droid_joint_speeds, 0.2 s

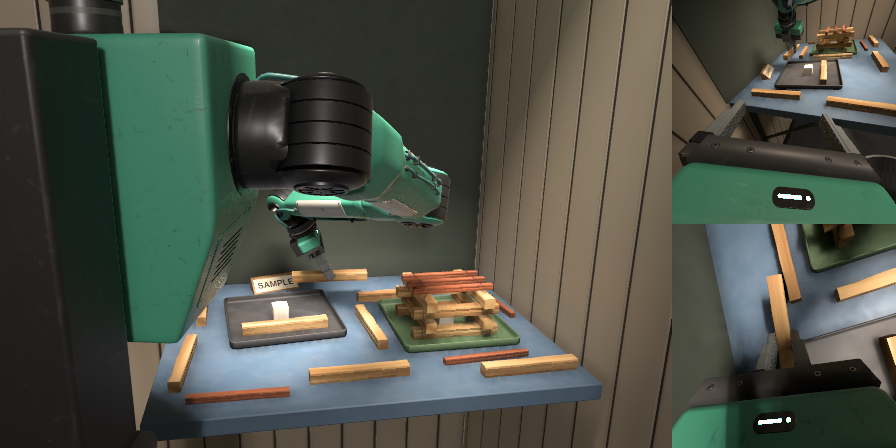R joints 68 23 -85 75 -133 96 -45, 698 -195 70, 19 -44 -88, -98 -18 -12, 21. L joints -23 50 -4 121 111 -30 88, 446 243 112, 57 -79 -24, -81 -49 -30, 110. Torso joints 712. Base. Camera -540 -313 510, 96 8 -25, 8 -100 0

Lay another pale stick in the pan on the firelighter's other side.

[-0.05, -0.18, -0.08, 0.35, -0.01, 0.19, 0.24, 1.00, 0.00, 0.00, 0.00, 0.00, 0.00, 0.00, 0.00, 0.00, 0.000, 0.000, 0.000, 0.00]
